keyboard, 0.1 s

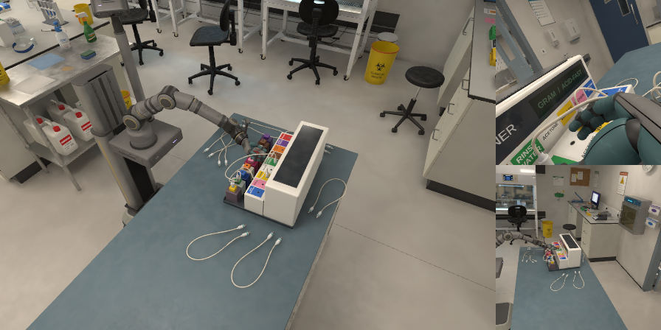R 64 953 977, 92 32 -22, -23 0 -97, 37, tips 13 14 104, 20 64 105, 5 65 105. Base. Camera 1977, -1 72 69, 100 1 0

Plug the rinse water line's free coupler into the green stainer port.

> a15 r5 w7 j1 z4 index 0 1 0
